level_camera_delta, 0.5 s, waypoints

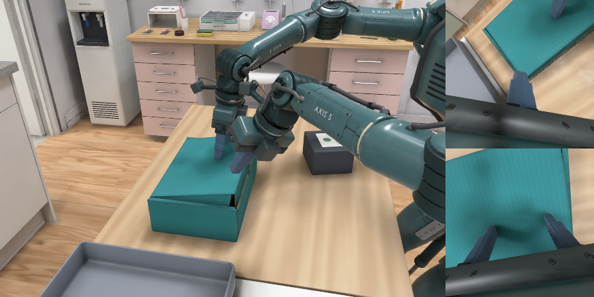R -15 484 859, -14 99 3, 23 0 97, 79. L 14 424 667, -46 84 27, 84 32 43, 0. Base. Camera 1411, -2 50 87, 100 3 0

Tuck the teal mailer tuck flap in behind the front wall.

R500507500 L459500494477518485501 B500500500
